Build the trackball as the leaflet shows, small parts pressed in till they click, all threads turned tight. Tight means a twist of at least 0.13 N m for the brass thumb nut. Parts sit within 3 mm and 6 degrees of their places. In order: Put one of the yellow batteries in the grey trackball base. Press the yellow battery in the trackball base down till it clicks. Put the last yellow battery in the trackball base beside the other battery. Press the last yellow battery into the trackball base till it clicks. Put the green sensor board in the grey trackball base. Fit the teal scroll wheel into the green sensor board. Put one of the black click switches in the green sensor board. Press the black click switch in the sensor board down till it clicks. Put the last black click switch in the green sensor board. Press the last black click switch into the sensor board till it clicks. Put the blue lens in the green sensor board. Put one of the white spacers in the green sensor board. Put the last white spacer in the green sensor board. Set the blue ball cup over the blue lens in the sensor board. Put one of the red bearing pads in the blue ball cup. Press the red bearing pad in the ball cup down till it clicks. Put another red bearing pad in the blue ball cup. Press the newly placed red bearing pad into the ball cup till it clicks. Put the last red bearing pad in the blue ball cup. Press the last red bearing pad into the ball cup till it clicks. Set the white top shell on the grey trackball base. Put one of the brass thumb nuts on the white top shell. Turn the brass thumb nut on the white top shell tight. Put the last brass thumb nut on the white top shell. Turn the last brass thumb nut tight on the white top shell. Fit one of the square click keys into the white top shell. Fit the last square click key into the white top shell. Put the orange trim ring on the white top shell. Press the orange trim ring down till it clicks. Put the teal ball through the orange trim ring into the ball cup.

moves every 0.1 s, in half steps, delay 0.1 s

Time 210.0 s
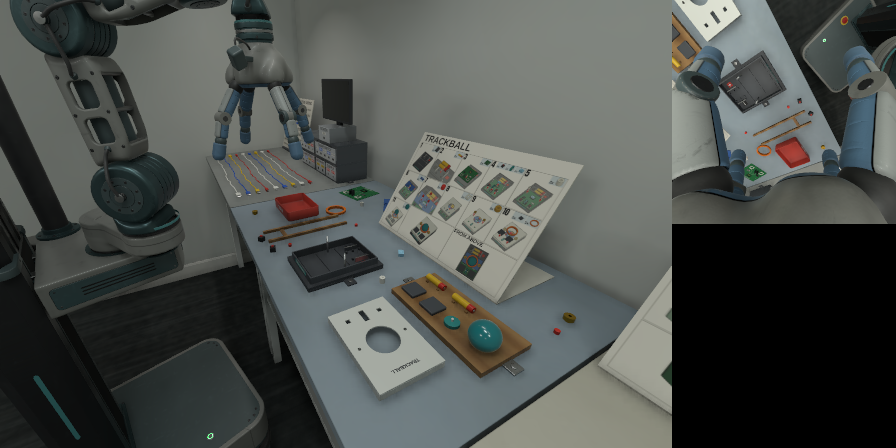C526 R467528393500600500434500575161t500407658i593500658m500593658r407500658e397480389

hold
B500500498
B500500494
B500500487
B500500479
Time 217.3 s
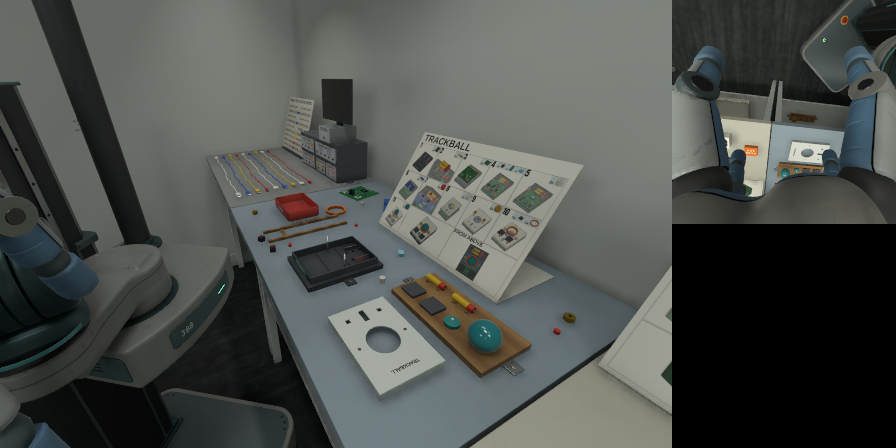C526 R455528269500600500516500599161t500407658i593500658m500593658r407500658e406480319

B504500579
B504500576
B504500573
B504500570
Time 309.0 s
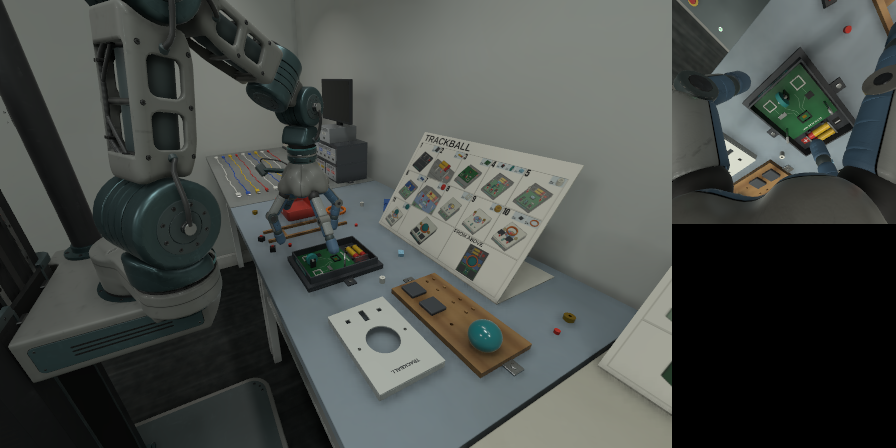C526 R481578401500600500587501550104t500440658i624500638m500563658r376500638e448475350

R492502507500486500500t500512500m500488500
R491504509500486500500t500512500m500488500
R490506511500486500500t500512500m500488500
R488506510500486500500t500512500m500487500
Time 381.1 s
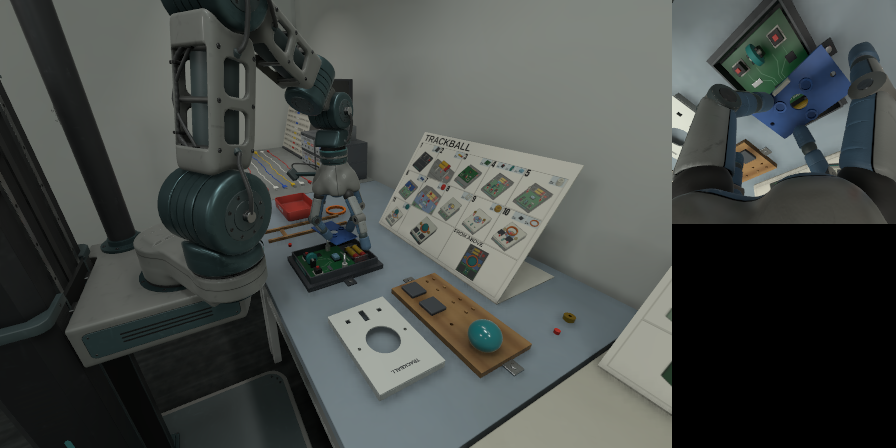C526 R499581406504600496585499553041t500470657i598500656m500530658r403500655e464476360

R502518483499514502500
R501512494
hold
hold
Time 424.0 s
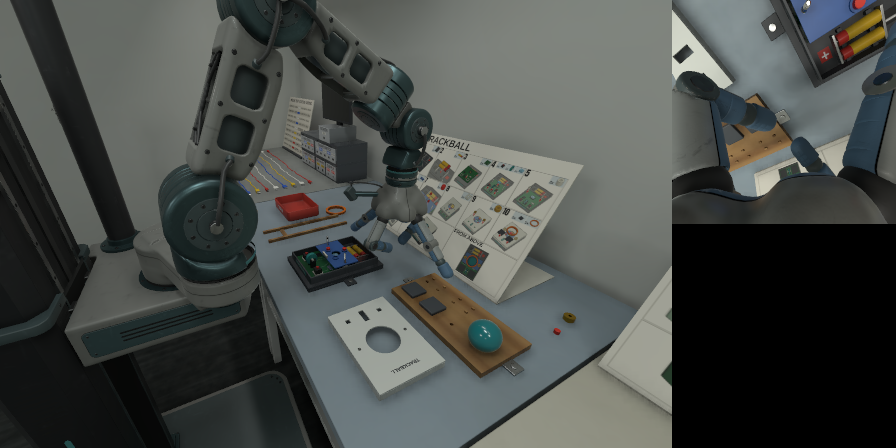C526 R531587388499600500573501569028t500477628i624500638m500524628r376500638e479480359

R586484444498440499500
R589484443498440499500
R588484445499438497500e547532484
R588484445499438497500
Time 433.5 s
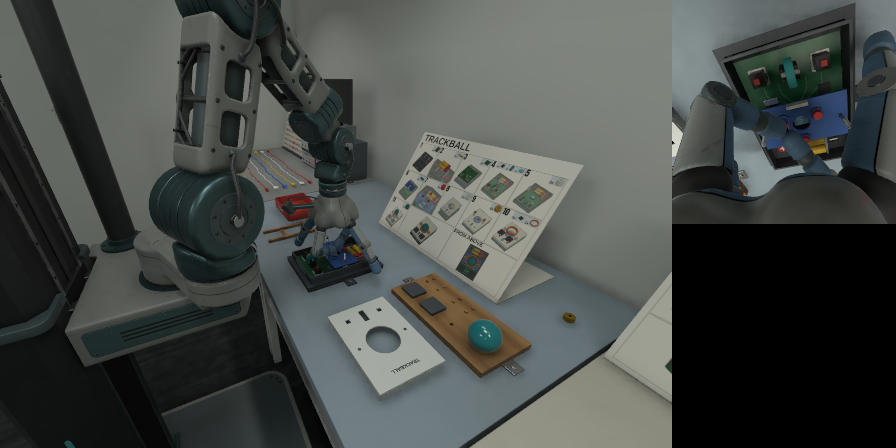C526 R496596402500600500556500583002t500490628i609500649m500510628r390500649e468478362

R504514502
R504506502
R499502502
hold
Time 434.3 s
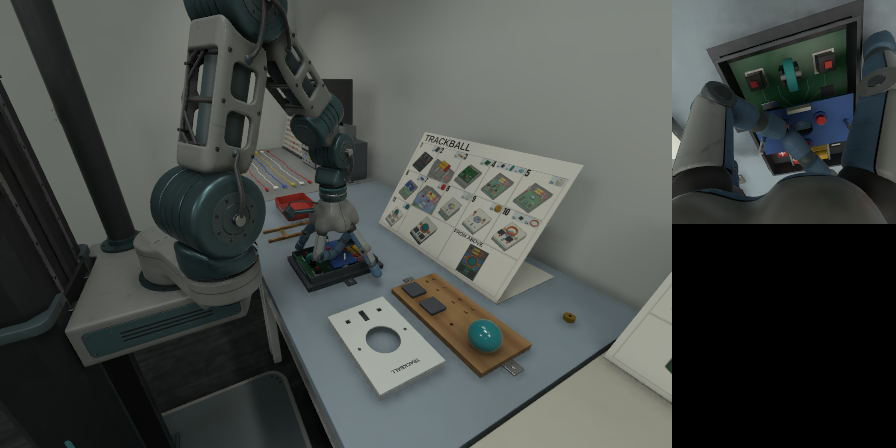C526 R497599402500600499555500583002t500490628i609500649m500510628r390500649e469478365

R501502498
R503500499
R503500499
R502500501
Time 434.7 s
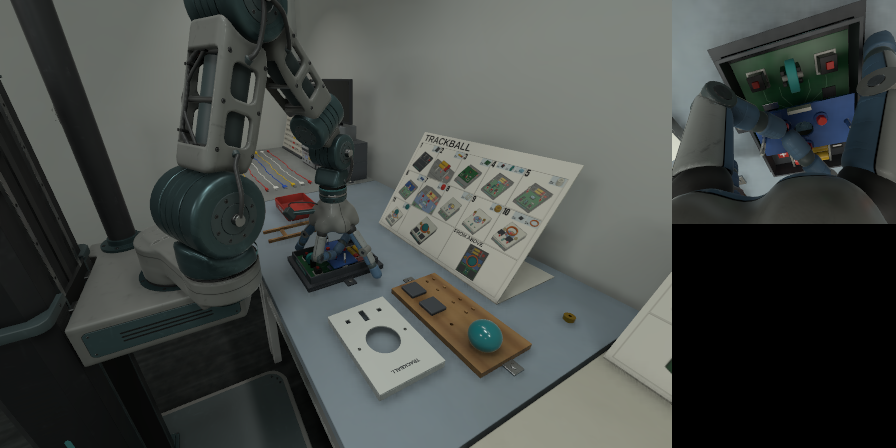C526 R497599402500600499555500583002t500490628i609500649m500510628r390500649e469479365

hold
R499502502
hold
hold
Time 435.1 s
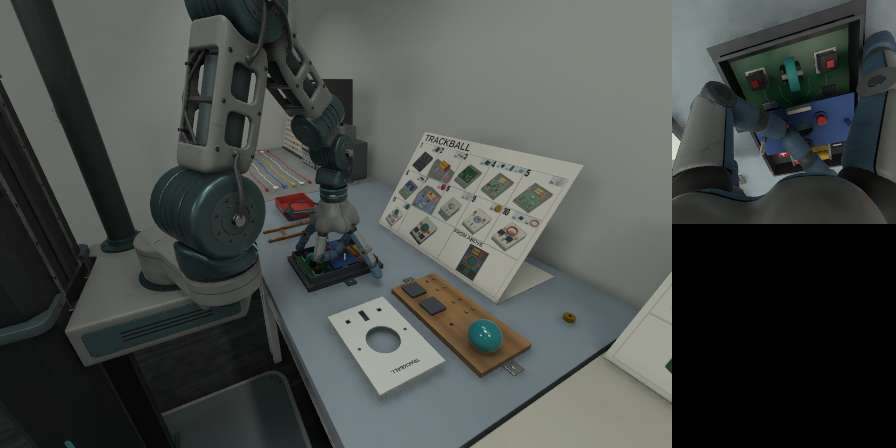C526 R497599402500600500555500583002t500490628i609500649m500510628r390500649e469479365

hold
hold
Rt500501499m500499499
Rt500500499m500500501
Rt500498500m500502500
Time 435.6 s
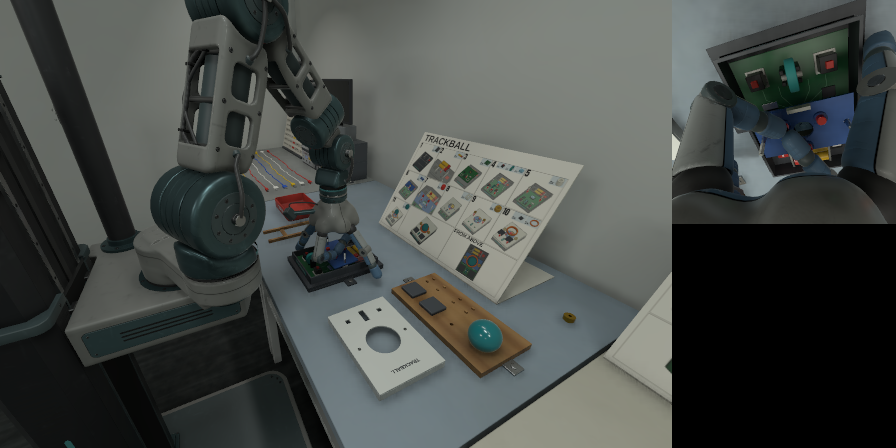C526 R497600402500600500555500583002t500490628i609500649m500510627r390500649e469479365

Rt500495500m500505500
Rt500493501i504500497m500507500r496500497
Rt500495500i509500493m500505500r491500493
Ri511500492r489500492
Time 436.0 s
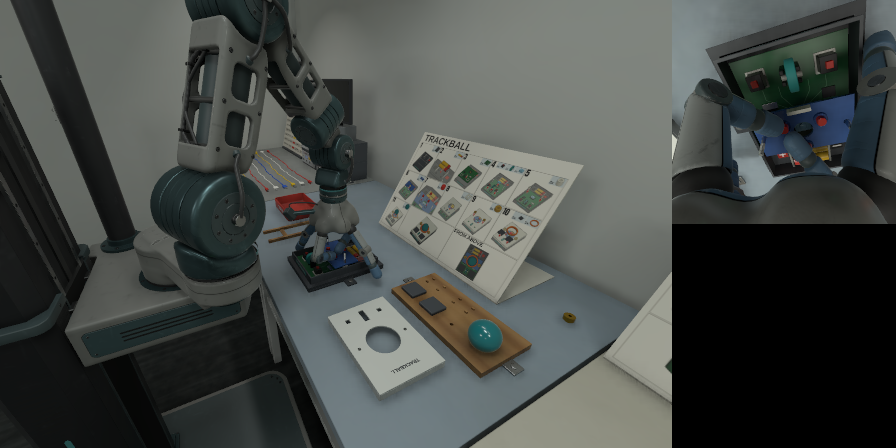C526 R497600402500600499555500583011t500485628i610500649m500514628r390500649e470479365

Rr491500493
R500494500i506500495r494500495
R500484500i504500497r497500497
R500484500r498500498
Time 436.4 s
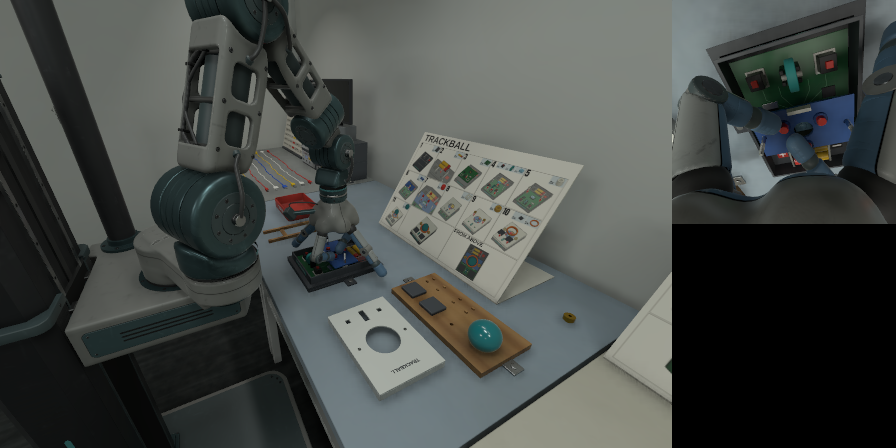C526 R497599402500600499555500583015t500483628i621500641m500517628r378500640e469479365

R500492500
R500498500
hold
hold
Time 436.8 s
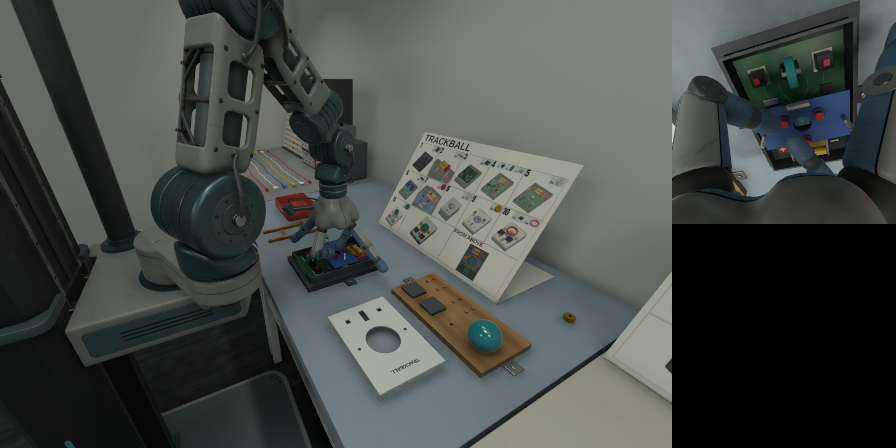C526 R497597402500600500555500583016t500483628i624500638m500517628r376500639e468478363

Rt500492500m500508500
hold
hold
hold
hold
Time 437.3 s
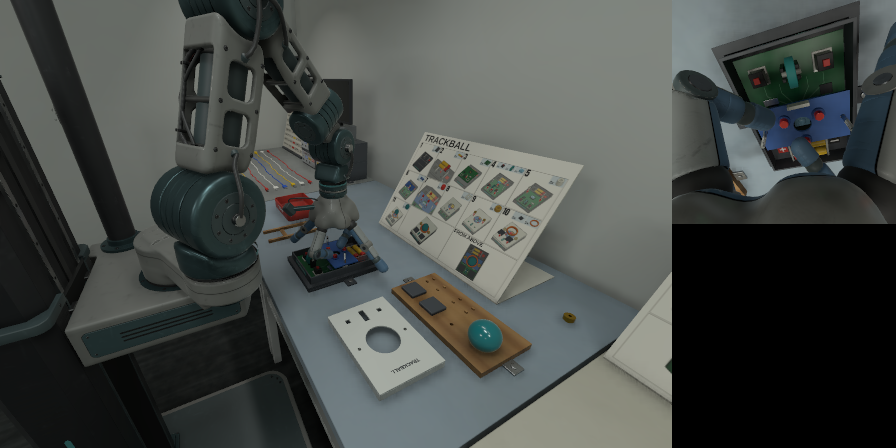C526 R497597402500600499555500583031t500475628i624500638m500525628r376500639e468478363

hold
R505500507
R514500521
R516504525
R511512517
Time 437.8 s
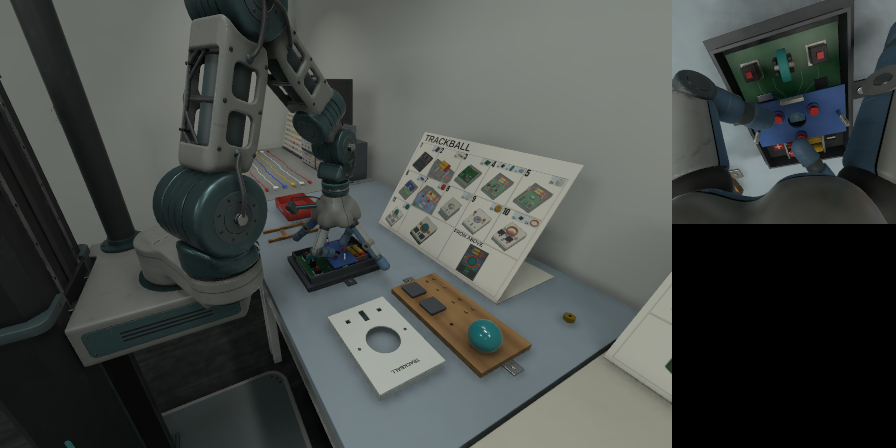C526 R498597405500600500555500583031t500475628i624500638m500525628r376500639e469478365

R503518506
R501520503
R502520501
R500526500
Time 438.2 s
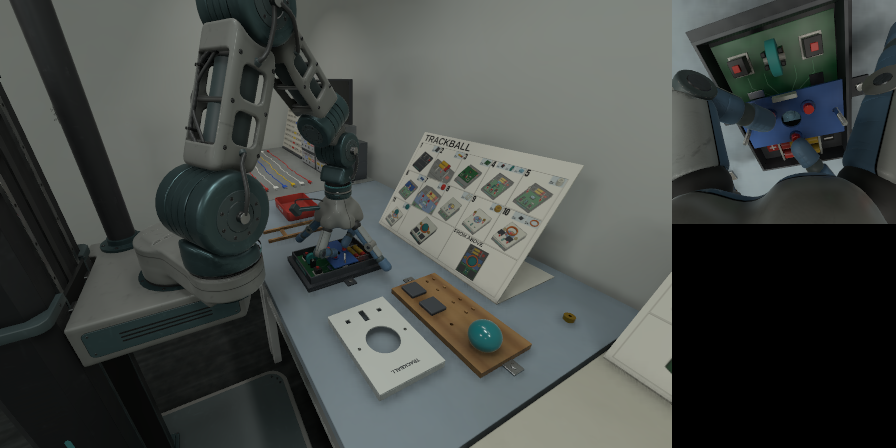C526 R499599406500600499555500583030t500476626i624500638m500524626r376500639e472479368

R500528500
R502528501m500501503
R502528501t500498503
Rm500502504
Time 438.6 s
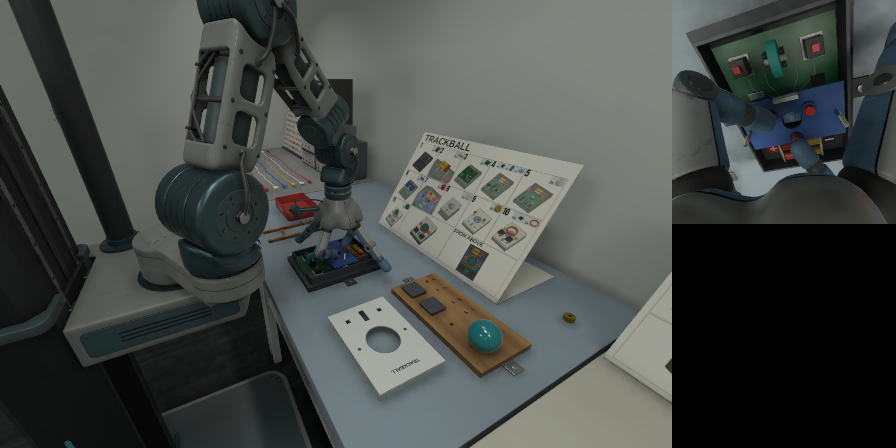C526 R499600406500600499555501583028t500477626i624500638m500524625r376500639e472480369

Rt500497504m500502505
Rt500499501m500501502
Rt500503499i498500502m500496498r502500502
Rt500506496i495500504m500490494r505500504
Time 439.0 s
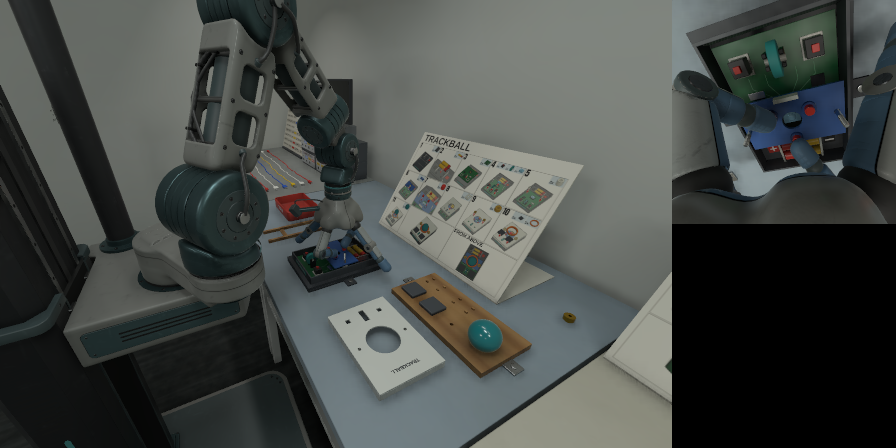C526 R499600406500600499555501583028t500477626i624500638m500523625r376500639e472480369

Rt500508494i493500506m500487491r507500506
Rt500507495i493500506m500491495r507500506
Rt500497504i505500496m500507508r495500496
Rt500493506
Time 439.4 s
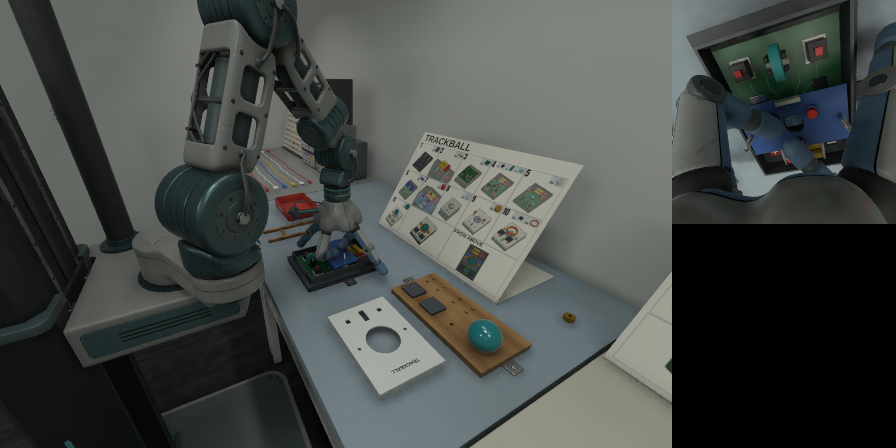C526 R499601405500600499555501583008t500485622i617500644m500512618r383500644e472480369

Rt500491507m500510509
Rt500491507m500508507
Rt500490507m500508507
Rt500490508m500509508
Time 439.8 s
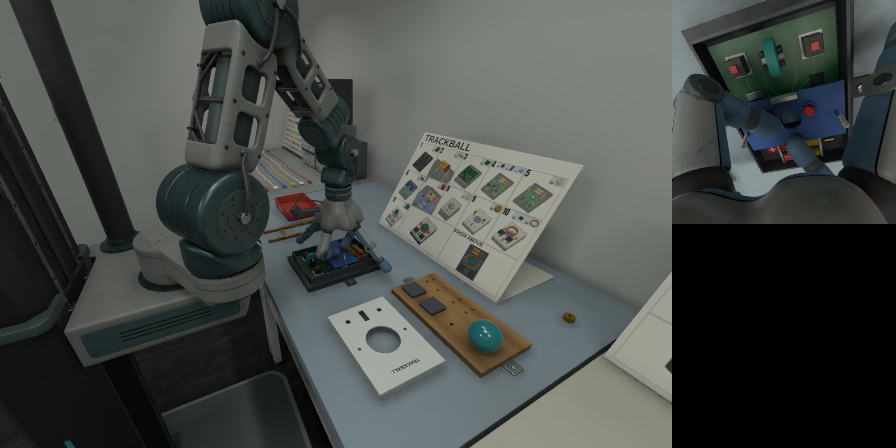C526 R499600406500600499555501583017t500482624i624500638m500518623r376500638e473480369

R499516497t500488508m500511509
R499504497t500487508m500512509
R497488496t500487508m500512509
R497470494t500490507m500510508
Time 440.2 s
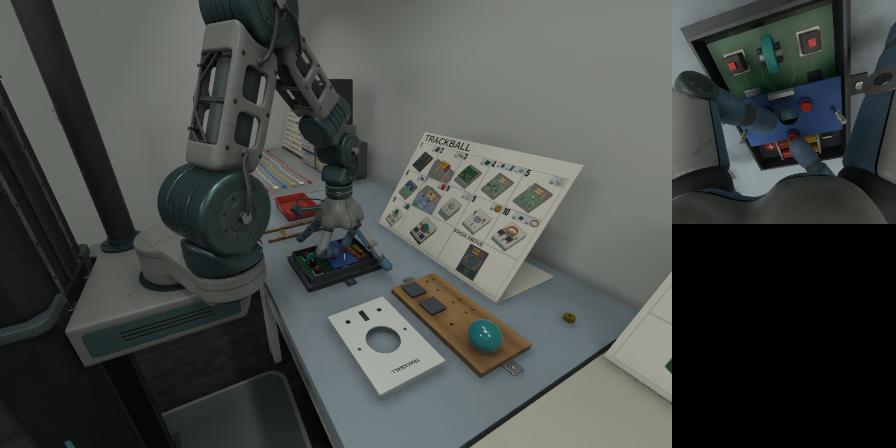C526 R500599407500600499555500583030t500475627i624500638m500524627r376500638e472480369

R499460497t500495504m500501502
R500462500t500505498m500495497
R500476500t500508495m500494495
R500490500t500508495m500495496
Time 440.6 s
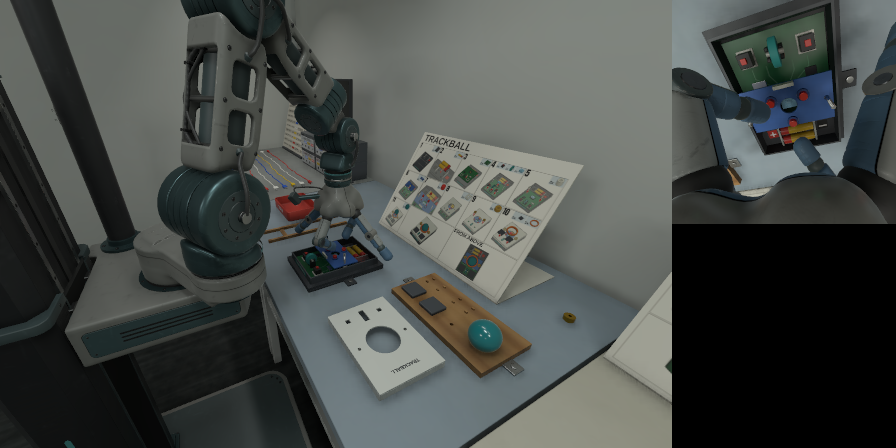C526 R499592406500600500555500583038t500471632i624500638m500527631r376500638e469477364

R500498500
hold
hold
Rt500498504m500502504
Rt500485519m500515519
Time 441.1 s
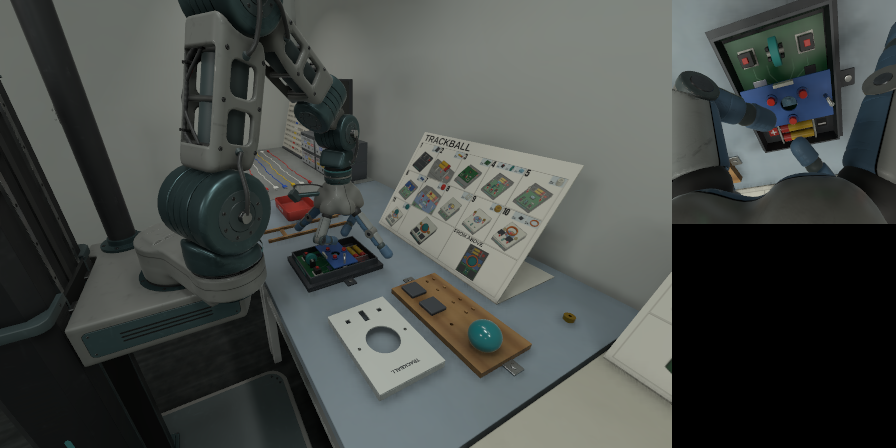C526 R499591406500600500555500583028t500477628i624500638m500524628r376500638e468477363

Rt500463529m500541530
Rt500442524m500557525
Rt500450511m500550513
Rm500530502
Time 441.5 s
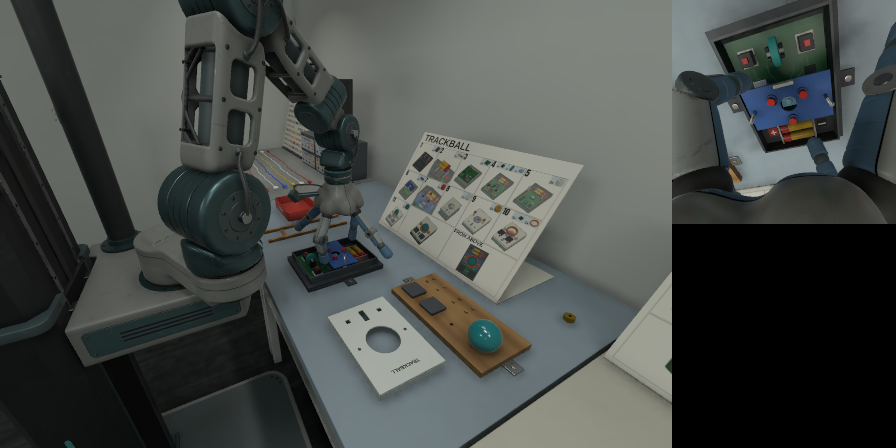C526 R499591406500600500555500583122t500428660i624500638m500568659r376500638e468477363

Rt500487498m500517498
hold
hold
R503486490500502500500t500511499m500490499
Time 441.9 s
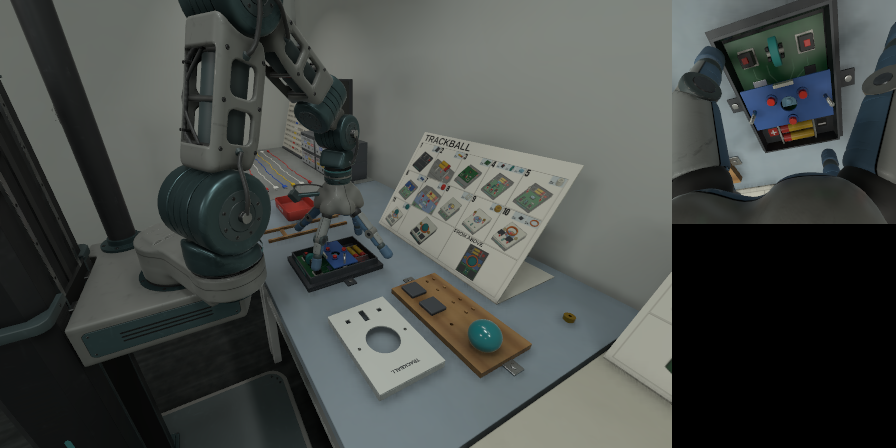C526 R499591406500600499555500583161t500407658i624500638m500592658r376500638e468477363

R507476474500506500500
R515484442500514500500t500510499m500490499
R522498415500520500500t500503501m500495501
R526506399500524500500t500516502i497500502m500476503r503500502
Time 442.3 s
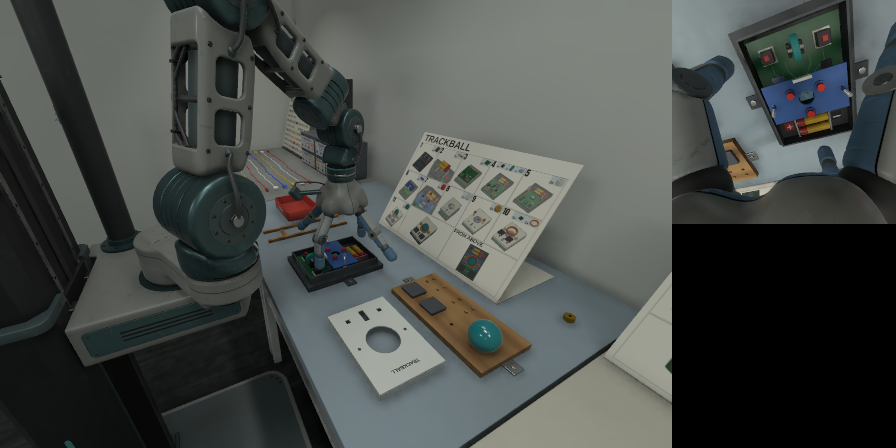C526 R502588398500600500561500579144t500419657i624500638m500581658r376500638e466476358

R526508394500528500500t500506501i499500500m500491502r501500500
R527508392500528500500t500513501i496500503m500481501r504500503
R530508392500528500500t500492498i502500498m500511497r498500498
R528508391498528499500i502500499r498500499
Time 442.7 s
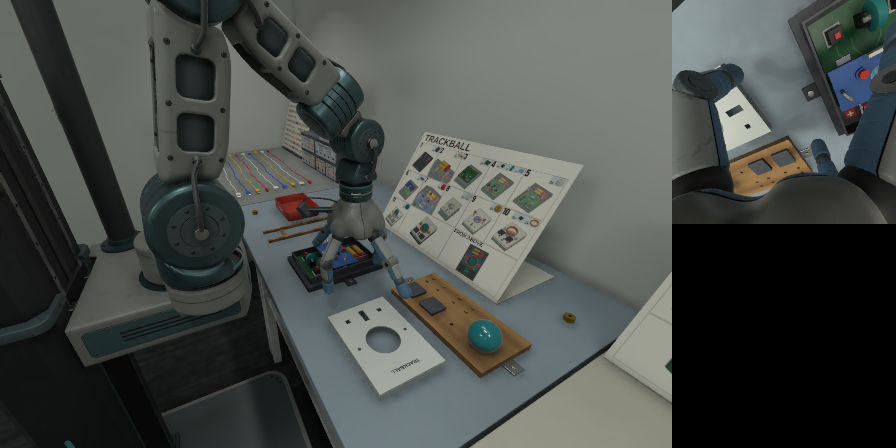C526 R508589375500600500576500566116t500431659i621500640m500565660r379500640e462476348

R529508393498526499500e498508465
R528508395498526499500i501500499r499500499
R524510404498524499500
R518518435498516499500
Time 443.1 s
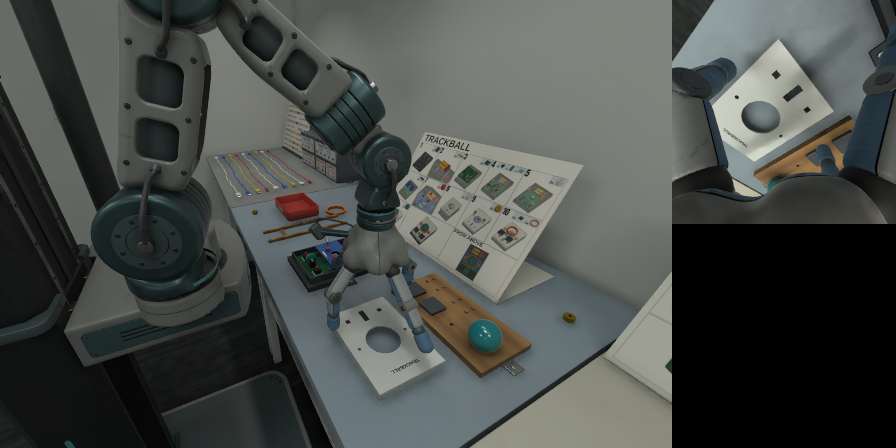C526 R514591352500600500587500549139t500421657i624500638m500578657r376500638e462477341

R510526464500510500500
R503520486
R502508496
hold
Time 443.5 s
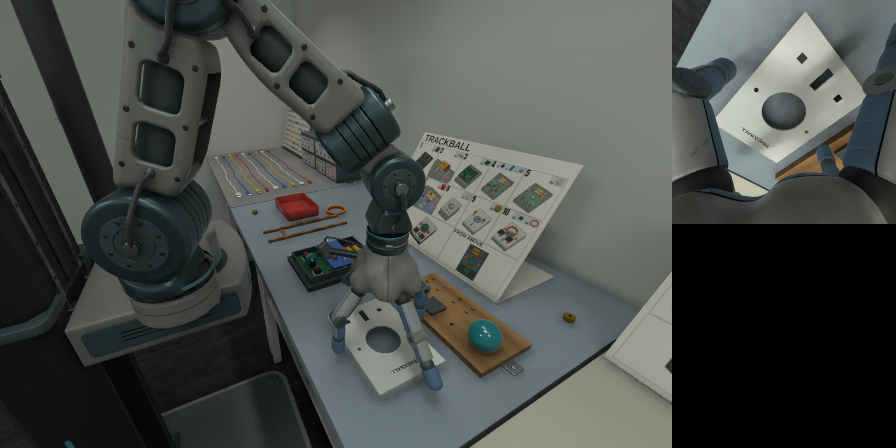C526 R516596345500600500590500544139t500421657i624500638m500579657r376500638e466479338

hold
R503512504498498499500
R503524506
R502528505
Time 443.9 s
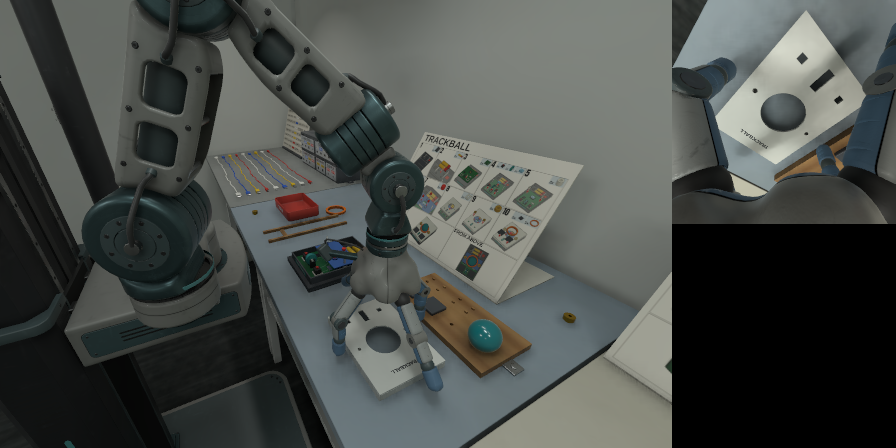C526 R517597345500600500590500544140t500421657i624500638m500579657r376500638e467479339

R499524502
R500514500
hold
R500500500
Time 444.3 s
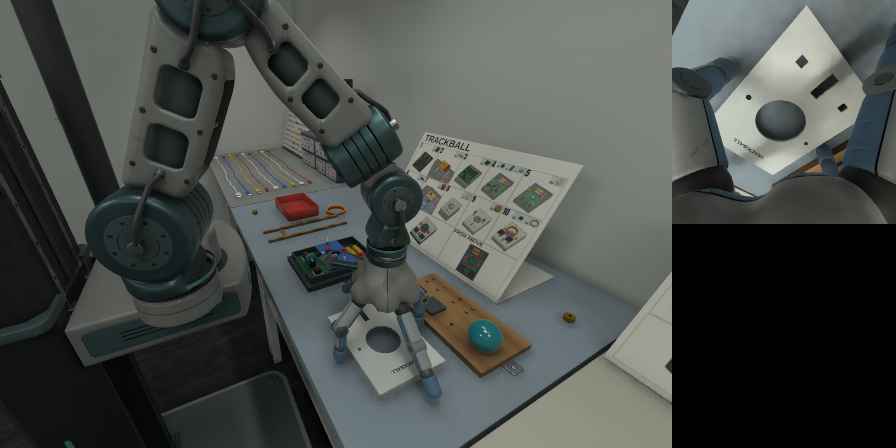C526 R517601346500600499590500545140t500421657i624500638m500579657r376500638e471481340

hold
Rt500506500m500494500
hold
Rt500506500
Rt500506500m500494500
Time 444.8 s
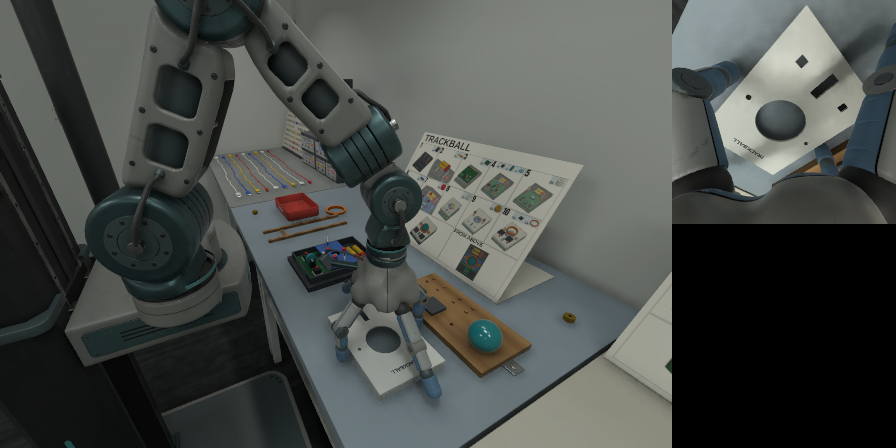C526 R517601346500600499590500545130t500426657i624500638m500574657r376500638e471480340

Rt500506500m500494500
Rt500506500m500494500
Rt500502500m500498500
Rt500506501i498500501m500490501r501500501
Rt500511501i495500504m500482501r505500504
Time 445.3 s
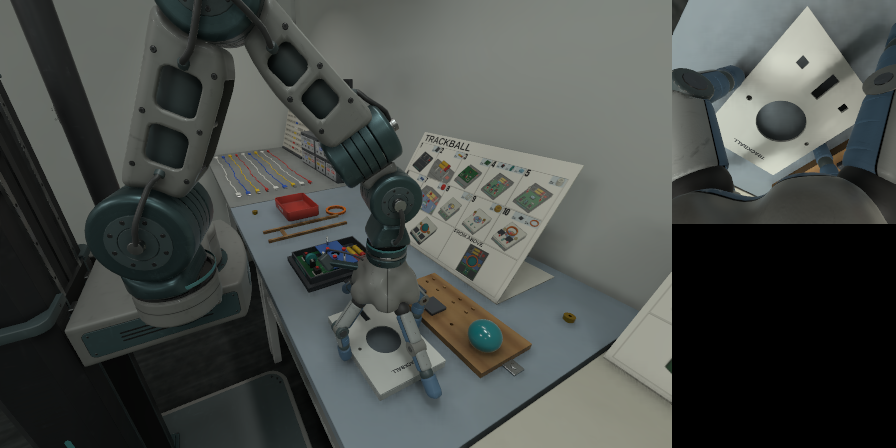C526 R517601346500600499590500544121t500431657i624500638m500571657r376500638e471480340

Rt500514500i493500506m500477500r507500506
Ri493500505r507500506
Rt500514499i493500505m500477499r507500505
Rt500514500i493500505r507500505
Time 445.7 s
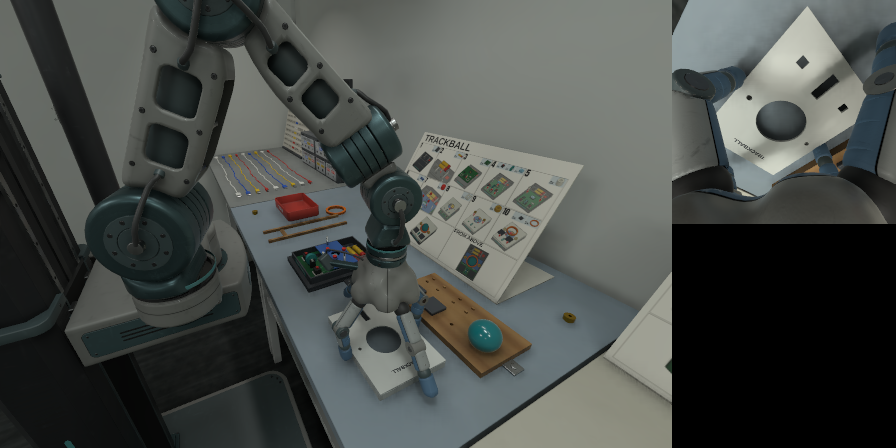C526 R517601346500600499590500544119t500432657i617500644m500569657r383500644e471480340

Ri493500505r507500505
Ri493500505r507500505
Ri493500504r507500505
Ri493500504r507500504
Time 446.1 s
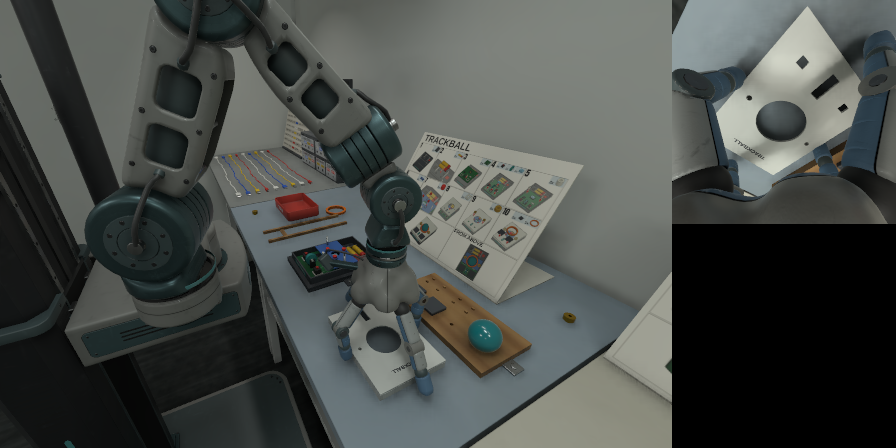C526 R517601346500600499590500544119t500432657i609500650m500569657r391500650e471480340

R500498500i492500504
R500496500
R500492500i495500503r503500502
R500488500i496500502r504500502
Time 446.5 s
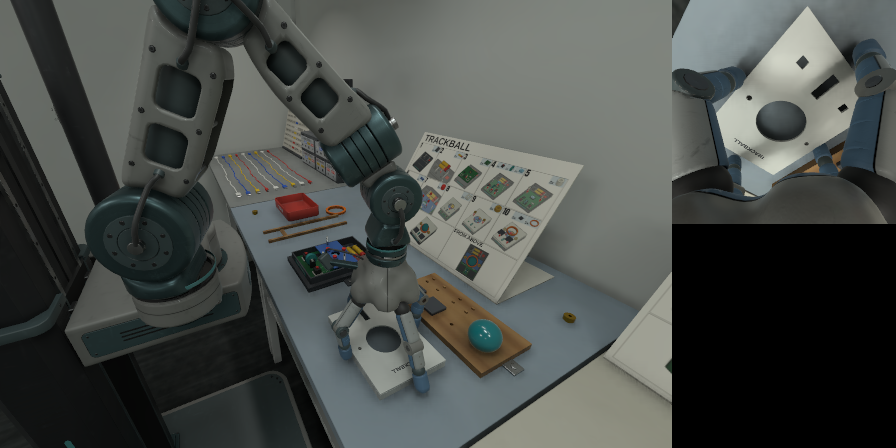C526 R517601346500600499590500544119t500432657i601500654m500569657r397500653e471480340

R500486500
R500486500r501500500
Rr501500500
R502496501r502500501
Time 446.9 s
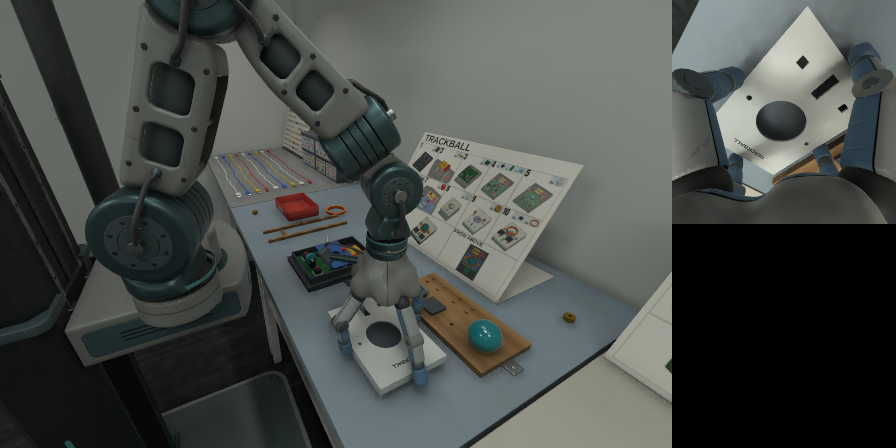C526 R517598346500600499590500544119t500432657i597500655m500569657r400500655e469479339

hold
hold
R496484507500496500500
R493470517500488500500
